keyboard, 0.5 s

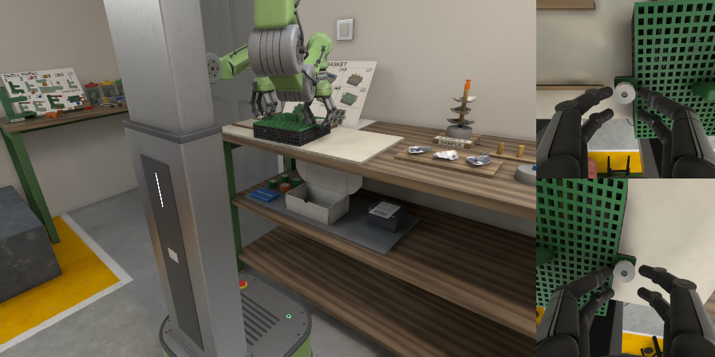R 168 291 1169, 0 100 0, 88 0 -48, 37, tips 18 -26 146, 18 26 146, -18 25 146, -18 -26 146. L -33 289 1347, 0 100 -1, 70 0 -71, 36, tips 18 26 147, 18 -26 146, -18 -26 147, -18 26 146. Base. Camera 1180, -2 40 92, 100 6 0

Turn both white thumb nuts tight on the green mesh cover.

R> a3 e3 x26 thumb 0 11 -3 index 0 -16 -5 middle 0 -14 -4 ring 0 14 -4 L> a2 f1 w1 e3 x27 thumb 0 -18 -5 index 0 21 -6 middle 0 22 -7 ring 0 -20 -6
